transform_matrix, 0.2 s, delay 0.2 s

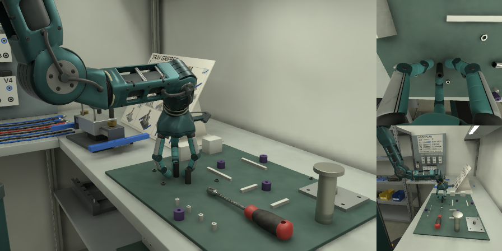R 424 -188 26, 0 0 -100, -95 -31 0, 28, tips 0 -22 152, 20 11 153, -19 11 152. Base. Camera -393 -400 361, 94 21 -26, 22 -98 0
matrix: 0.309 -0.951 -0.001 0.424 -0.951 -0.309 0.002 -0.188 -0.002 0.000 -1.000 0.026; gripper: 0.028; thumb: 0.000 -0.022 0.152; index: 0.020 0.011 0.153; middle: -0.019 0.011 0.152
base: 0.000 0.000 0.000

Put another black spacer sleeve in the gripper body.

matrix: 0.309 -0.951 0.000 0.424 -0.951 -0.309 0.001 -0.188 -0.001 0.000 -1.000 0.027; gripper: 0.018; thumb: 0.000 -0.017 0.152; index: 0.015 0.008 0.153; middle: -0.015 0.009 0.152
